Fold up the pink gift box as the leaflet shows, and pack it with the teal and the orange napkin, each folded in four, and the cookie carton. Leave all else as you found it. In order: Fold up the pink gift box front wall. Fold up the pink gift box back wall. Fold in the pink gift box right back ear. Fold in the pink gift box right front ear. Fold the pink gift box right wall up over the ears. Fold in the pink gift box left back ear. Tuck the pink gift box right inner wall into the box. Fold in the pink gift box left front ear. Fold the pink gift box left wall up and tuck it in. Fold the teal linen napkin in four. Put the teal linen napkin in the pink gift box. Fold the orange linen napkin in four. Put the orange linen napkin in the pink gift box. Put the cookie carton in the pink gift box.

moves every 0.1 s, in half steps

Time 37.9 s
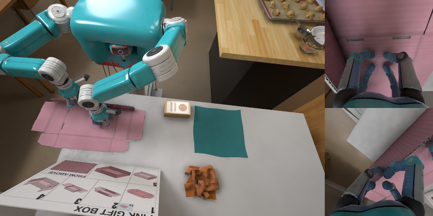C562 R403665349501600500487500401004t500502622i519500591m500520591r481500591e335625370 L436676327499600500562500421030t500522623i521500623m500478623r478500623e501592342

Rt500504498 Lm500488505
hold
Rt500503498
R500500500
R501498503 Lr499500501
R501498507t500503498
R501498507 Li509500503
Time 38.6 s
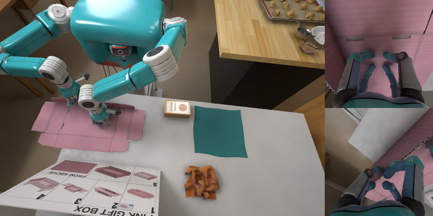C562 R403665350501600500487500401005t500501623i519500591m500520591r481500591e335625370 L436676327499600500562501421030t500522623i521500623m500479623r478500623e501593342

R501498507t500503498
R502500508t500502498
R501500510t500502499
R500500509
R500500509
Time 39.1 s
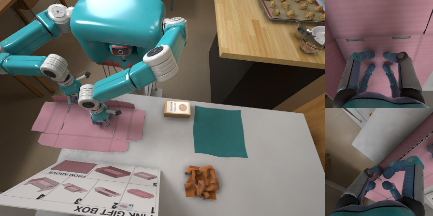C562 R403665353501600500487500401006t500500623i519500591m500520591r481500591e335625371 L436676327498600500561501421030t500522623i521500623m500479623r478500623e501593342

R500500509 Li509500504m500487504
R500500509
R500500509t500502499
R501502510
R501502512
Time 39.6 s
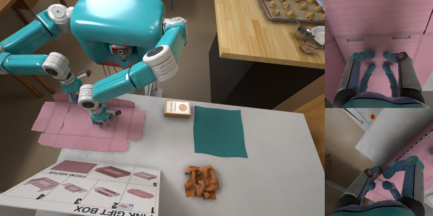C562 R404666356501600500487500401006t500501623i519500591m500520591r481500591e334625371 L436676327499600500562501421030t500522623i521500623m500479623r478500623e501593342

Li510500504
Rt500501499
hold
hold
R500498500 L503528506
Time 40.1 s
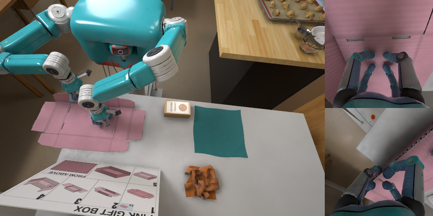C562 R404666357501600500487500401006t500500623i519500591m500520591r481500591e334625371 L436676327499600500562501421030t500522623i521500623m500479623r478500623e501593342

R501498498
R498498495 Li511500503
R497496489
R496494486
R495494484t500502499 Lm500486504
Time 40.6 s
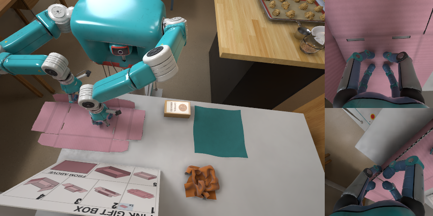C562 R403666355501600500488500401007t500499623i519500591m500520591r481500591e334625371 L436676327499600500561501421030t500522623i521500623m500479623r478500623e501593342

R496494482 Lr499500500
R497494480
R497496480t500504498
R498498478
R498500478 Lm500486504
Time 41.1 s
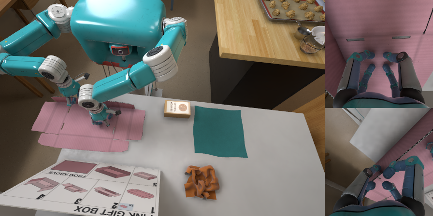C562 R403665350501600500488501401009t500498624i519500591m500520591r481500591e335625371 L436676327499600500561500421030t500522623i521500623m500478623r478500623e501593342

R496502478t500506497
R497502480
R497504480t500506497
R496504482t500506497 Li512500504
R497506485t500507496 Lr500500501
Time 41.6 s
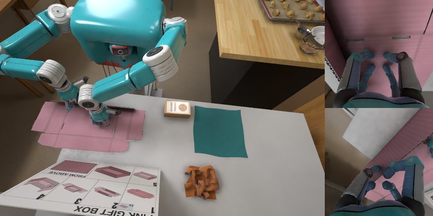C562 R402666346501600500488501401008t500498624i519500591m500520591r481500591e336625370 L436676327499600500562500421030t500522623i521500623m500478623r478500623e501593342

R498506487
R499504488
R499502490
hold
hold
